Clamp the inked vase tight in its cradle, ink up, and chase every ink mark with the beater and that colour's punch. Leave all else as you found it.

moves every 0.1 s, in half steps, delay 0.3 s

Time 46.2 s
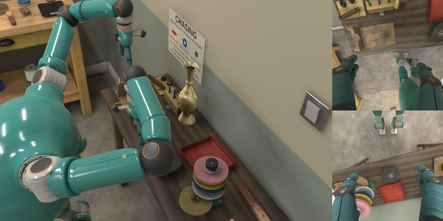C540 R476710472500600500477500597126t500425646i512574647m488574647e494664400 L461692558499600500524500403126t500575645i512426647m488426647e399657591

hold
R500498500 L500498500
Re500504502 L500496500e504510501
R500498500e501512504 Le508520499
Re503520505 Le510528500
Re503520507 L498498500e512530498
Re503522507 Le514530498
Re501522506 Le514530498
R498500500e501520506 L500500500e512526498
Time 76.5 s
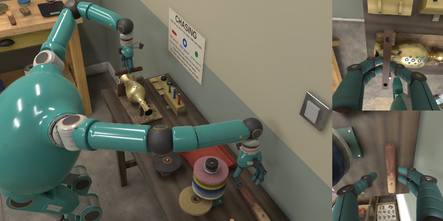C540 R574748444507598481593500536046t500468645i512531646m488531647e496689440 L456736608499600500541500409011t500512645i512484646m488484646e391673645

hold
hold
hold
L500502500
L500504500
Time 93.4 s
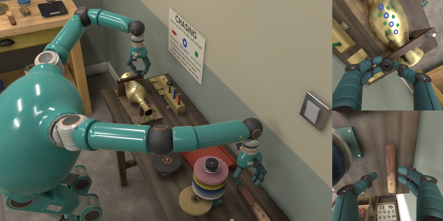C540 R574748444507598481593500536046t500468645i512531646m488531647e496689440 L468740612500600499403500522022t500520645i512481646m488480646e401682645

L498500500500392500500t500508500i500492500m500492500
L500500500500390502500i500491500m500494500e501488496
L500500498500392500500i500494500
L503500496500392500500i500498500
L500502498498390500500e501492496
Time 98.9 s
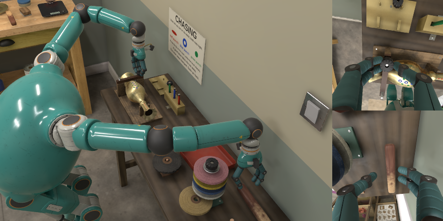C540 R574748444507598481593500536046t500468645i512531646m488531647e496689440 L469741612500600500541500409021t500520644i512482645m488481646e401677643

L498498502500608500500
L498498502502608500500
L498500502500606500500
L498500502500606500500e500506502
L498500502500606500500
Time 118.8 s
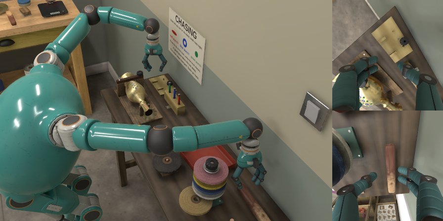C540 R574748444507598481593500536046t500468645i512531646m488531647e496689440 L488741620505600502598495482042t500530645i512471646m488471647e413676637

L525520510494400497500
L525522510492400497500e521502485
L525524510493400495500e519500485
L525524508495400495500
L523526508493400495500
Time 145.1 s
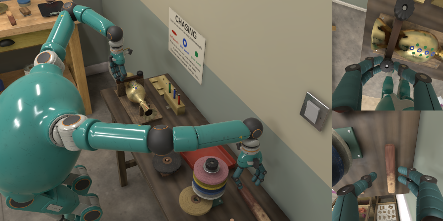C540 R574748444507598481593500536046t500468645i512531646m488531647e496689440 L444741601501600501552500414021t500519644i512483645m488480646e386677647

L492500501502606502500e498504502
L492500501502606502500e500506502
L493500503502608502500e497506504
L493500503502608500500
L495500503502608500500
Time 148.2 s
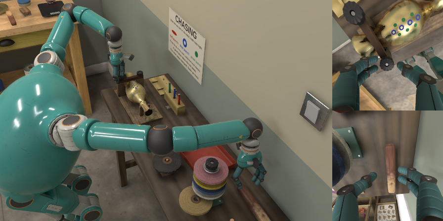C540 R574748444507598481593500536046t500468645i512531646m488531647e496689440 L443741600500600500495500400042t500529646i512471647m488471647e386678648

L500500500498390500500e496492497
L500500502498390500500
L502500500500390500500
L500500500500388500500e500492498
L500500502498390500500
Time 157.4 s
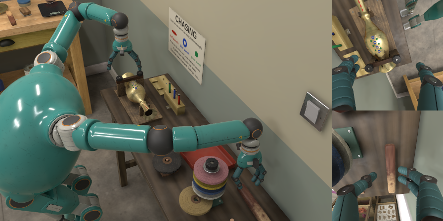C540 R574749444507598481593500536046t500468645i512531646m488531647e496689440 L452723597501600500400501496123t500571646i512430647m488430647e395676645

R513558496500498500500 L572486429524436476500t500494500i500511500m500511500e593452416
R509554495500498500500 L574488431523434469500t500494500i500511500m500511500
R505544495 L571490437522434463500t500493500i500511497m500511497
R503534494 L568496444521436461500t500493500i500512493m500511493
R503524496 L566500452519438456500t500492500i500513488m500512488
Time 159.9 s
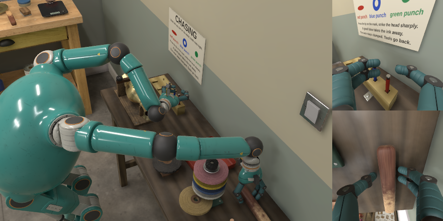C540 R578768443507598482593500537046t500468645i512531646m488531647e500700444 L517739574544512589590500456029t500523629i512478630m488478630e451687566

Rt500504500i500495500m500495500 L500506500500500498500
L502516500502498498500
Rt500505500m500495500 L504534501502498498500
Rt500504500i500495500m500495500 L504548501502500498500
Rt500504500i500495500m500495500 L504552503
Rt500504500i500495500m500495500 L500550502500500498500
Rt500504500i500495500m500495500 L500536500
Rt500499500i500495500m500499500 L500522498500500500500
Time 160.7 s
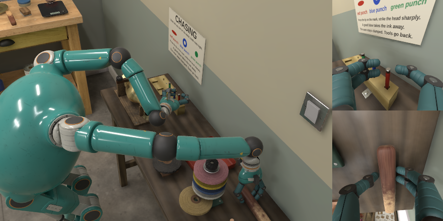C540 R578768443507598482593500537036t500472645i512526646m488526647e500700444 L517745574543510590590499457029t500523629i512478630m488478630e452693565

Rt500511496i500492497m500492497 L500508500
Rt500523491i500483494m500483494
Rt500533484i500477490m500476490
hold
Ri500476490m500475490 Lt500495500i500504500m500504500
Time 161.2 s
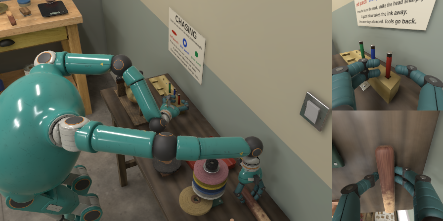C540 R578768443507598482593500537030t500474645i512521647m488522647e500700444 L517754574543510590590499457029t500523629i512478630m488478630e453699563

Lt500494500i500505500m500505500
Rt500530486
Lt500497500i500505500m500505500
Lt500498500i500505500m500505500
Lt500498500i500505500m500505500
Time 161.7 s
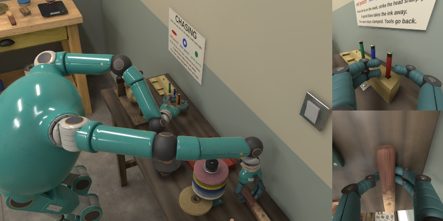C540 R578768443507598482593500537026t500477644i512521646m488521646e500700444 L517754574543510590590499457023t500520629i512480630m488481630e453699564

Lt500497500i500505500m500505500
Lt500496500i500505500m500505500
Lt500496500i500505500m500505500
Lt500496500i500505500m500505500
Lt500499500i500505500m500505500
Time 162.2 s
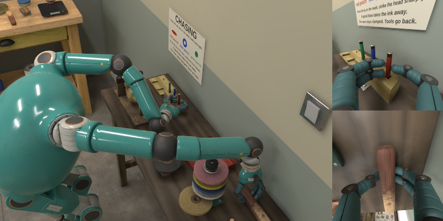C540 R578768443507598482593500537026t500477644i512521646m488521646e500700444 L517754574543510590590499457012t500516629i512487630m488488630e453699564

Lt500497498i500502499m500502499
Lt500490493i500507495m500507495
Lt500483488i500512491m500512491
Lt500483487i500514490m500514490
Lt500482488i500515491m500515490
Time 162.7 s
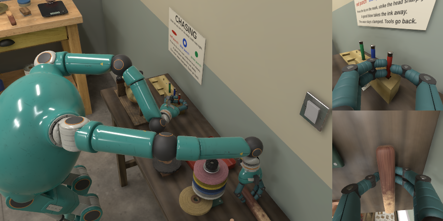C540 R578768443507598482593500537026t500477644i512521646m488521646e500700444 L517754574543510590590499457004t500514630i512492631m488493631e453699564

Lm500516490
Lt500482487
hold
R498498500 L500498500
R498488500 L500490500
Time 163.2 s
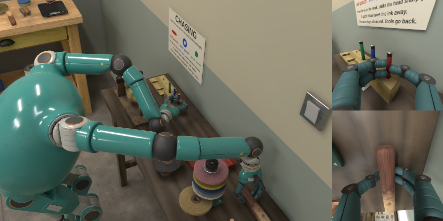C540 R578768443507598482593500537026t500477644i512521646m488521646e500700444 L517754574543510590590499457002t500511629i512493630m488492631e453699564

R500476502 L500476500
R500454500 L498456500
R501436494499496496500 L490440498
R508422475499492484500e476450458 L463440490500502498500
R515414456496486473500e464444435 L436448482500504498500e480422497
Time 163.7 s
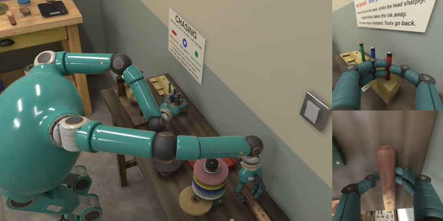C540 R577766443507598482593500537026t500477644i512521646m488521646e499699444 L517751574543510590590499457002t500511629i512493630m488492631e453697564

R519406442494480465500e450450419 L409458473500508498500e470410471
R520398440493474456500e441460412 L393464471501508496500e469416469
R514394450491472454500 L383470469501506496500e464428462
R510390463490470452500 L385472471501506496500e464438460
R504384478488466451500 L395478473501504496500e473458469
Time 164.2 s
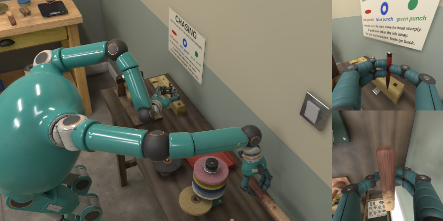C540 R581745435526595482587485547026t500477644i512521646m488521646e492687431 L505737571547510588588497453002t500512629i512493630m488493631e449679563

R496384489483466453500 L412488478501504496500e477472468
R489388506479466454500 L444500485e480484462
R483388519477464454500 L471506493m500516488e487492469
R476394535473462455500 L488508498e495500483
R472400546471462455500
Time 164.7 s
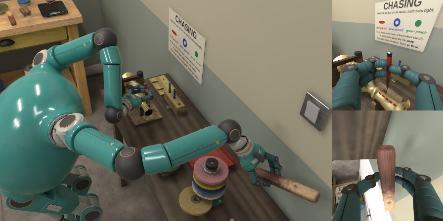C540 R584715426568572488556459572026t500477644i512521646m488521646e474683410 L477731563553507585585494448002t500512629i512493630m488493631e440664555

R468408562469460456500
R464416573468460460500
R464426585466462462500
R465436592465462464500
R464450599465462466500
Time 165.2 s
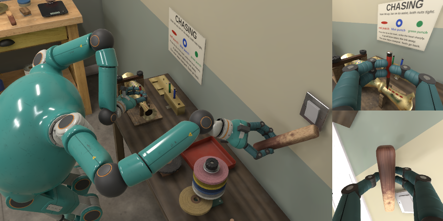C540 R578686437593537504509467594026t500477644i512521646m488521646e462687400 L473732563553507585585494448002t500512629i512493630m488493631e438663550

R463458603465464466500
R462466607467464466500
R464476610467464468500
R466484612468466471500
R464490612470466471500
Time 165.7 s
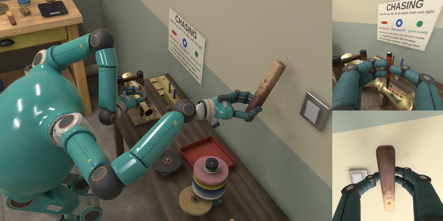C540 R569669463595511530469502595026t500477644i512521646m488521646e460687399 L473732563552507585585494448002t500512629i512493630m488493631e438663551

R464498612472466471500
R462502611474466472500 Li500514492
R461508613476464472500
R459512613476464472500
R456516610480466472500e537486536
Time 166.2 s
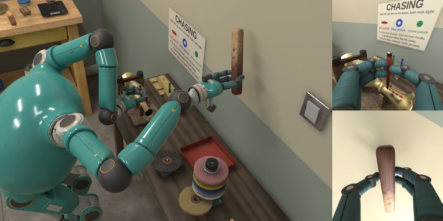C540 R558665494581499558447539575026t500477644i512521646m488521646e466685403 L473732563552507585585494448002t500512629i512493630m488493631e438663551

R454518608482464471500i500475489e538486541
R451522605484462471500
R449530603488462472500
R444530598493462470500
R438534593495460471500
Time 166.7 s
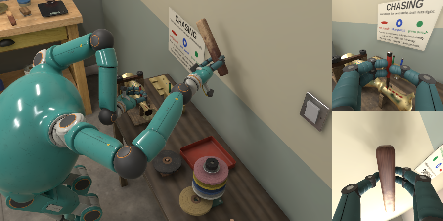C540 R546669525556494582441567545026t500477644i512520646m488521646e476681413 L473732563552507585585494448002t500512629i512493630m488493631e439663550

R433534588497458469500
R430538582501456470500
R426544569505456468500
R424548557509454469500e537590559
R427550541511454469500e528588555
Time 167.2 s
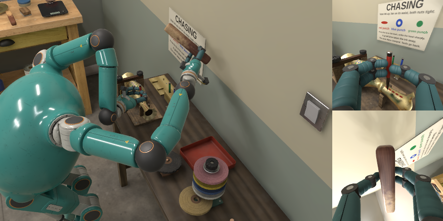C540 R529678552520491598451585518026t500477644i512520646m488521646e490691426 L473732563552507585585494448002t500512629i512493630m488493631e438663551

R435550526511458471500e519568548
R451540512510468477500e509542530 Lt500482487m500517487
R469528503506480485500e505526519
R484512499503490492500
hold
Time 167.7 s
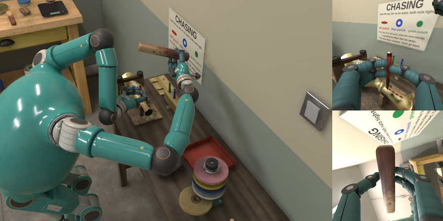C540 R509691566475484596472596508026t500477644i512520646m488521646e499712440 L473732563552507585585494448002t500512629i512493630m488493631e439663550

hold
R502498500500500502500
hold
hold
L502502502502502498500
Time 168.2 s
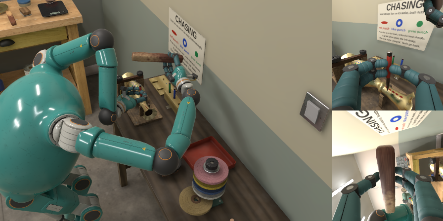C540 R504694566465484592479597509026t500477644i512520646m488521646e499716443 L473732563552507585585494448002t500512629i512493630m488493631e438663551

L503504505505502497500
L505506507507500497500
L505506509507498497500
L505506509507500497500
L505504507507500497500
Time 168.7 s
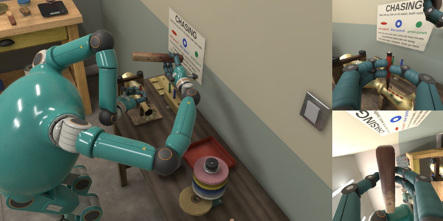C540 R504694566465484592478597509026t500477644i512520646m488521646e499716443 L474732563553504585585494447002t500512629i512493630m488493631e439664550

L503506505
L502508502502500498500
L500508502
hold
L498504500
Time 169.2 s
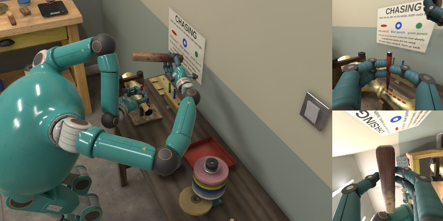C540 R504694566465484592478597509026t500477644i512520646m488521646e499716443 L475734565553499585585495447002t500512629i512493630m488493631e440667548

Rt500529487m500474489 L500506500
L500506500
L500500500
hold
L500500500
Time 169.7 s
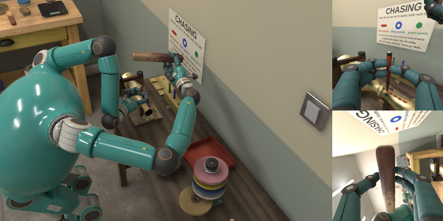C540 R504694566465484592478597509026t500477644i512520646m488521646e499716443 L475735565553498585585495447002t500512629i512493631m488493631e441669548

hold
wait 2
R501500494500504502500 L498494500
R502502488498510502500 L498490500
R502502486498510502500 L496492497
R504500486498510502500 L496498497502498498500
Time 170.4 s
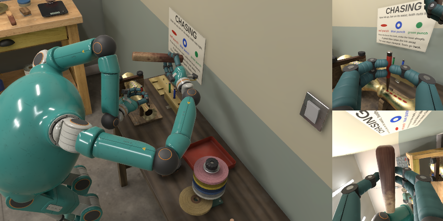C540 R504694566465484592478597509026t500477644i512520646m488521646e499716443 L475735565553498585585495447002t500512629i512493630m488493631e440668548

R504502486498510502500 L498506498
R504524490495510493500 L500510500
R506638515487502455500 L500508500
R506716535483494432500e506566537
R498550524496498487500e506518523
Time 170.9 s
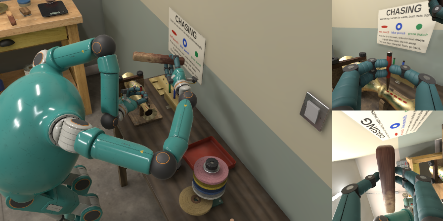C540 R505695563473485595478597509026t500477644i512520646m488521646e497715437 L474734565552497585585495448002t500512629i512493630m488493631e440668547

R488328500514506553500e504444490
R485318490514506553500
R491430492504502523500
R502494498
hold
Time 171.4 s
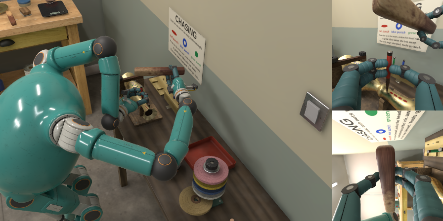C540 R505704566474490596488599507026t500477644i512520646m488521646e498717439 L474735565552497585585495448001t500511629i512493631m488493630e441669547

hold
hold
R503500492 L502494498
R506500485 L503488494500500498500
R507498483 L504490490501500496500
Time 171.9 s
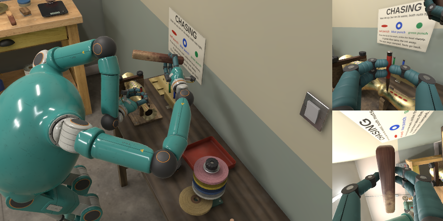C540 R504695566476486596478597509026t500477644i512520646m488521646e498714438 L474735565552497585585495448001t500511629i512493631m488493630e441669547

R505498483498500500500 L506498487501500494500
R507498483 L506508491
R506520487497500491500 L503512496
R511636510489494456500
R507716532483490432500e508566538
